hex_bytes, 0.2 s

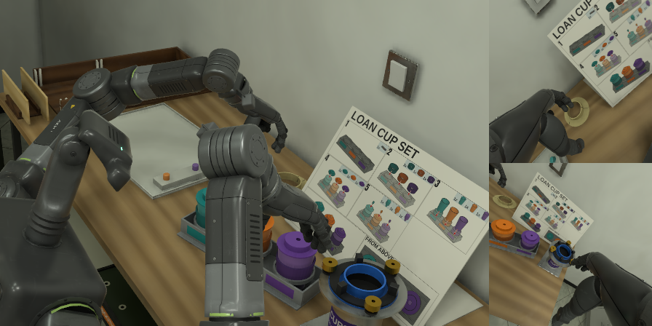R 105 636 824, 0 100 0, 87 0 50, 96, tips 15 -12 123, 21 106 124, 4 106 125, -13 107 122, -28 104 102. L 101 771 1356, 0 100 0, -91 0 -41, 64, tips 15 -8 124, 24 -86 125, 6 -86 125, -10 -40 66, -22 -39 60. Base. Camera 1759, 4 51 86, 100 -8 0

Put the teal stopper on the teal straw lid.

8008008008008008000008008008008008008008008008008008008008008008005A282F89A800800800565800800800800800800800800800800800800800800800800800800
